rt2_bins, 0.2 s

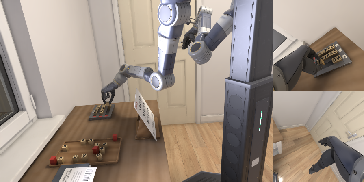R 422 -165 334, 0 0 -100, 100 0 0, 96, tips 15 -12 123, 21 106 124, 4 106 125, -13 107 122, -28 104 102. L 530 406 81, 6 14 -99, -40 -90 -15, 6, tips 15 -33 124, 15 -62 125, 6 -45 63, -10 -43 56, -22 -42 51. Base. Camera -587 724 550, 85 -40 -34, -46 -88 -10

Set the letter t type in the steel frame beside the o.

0 128 128 128 128 128 128 0 128 128 128 128 128 128 128 128 128 128 128 128 128 128 128 139 124 115 131 127 115 255 128 128 128 128 128 128 128 128 128 128 128 128 128 128 128 128 128 128
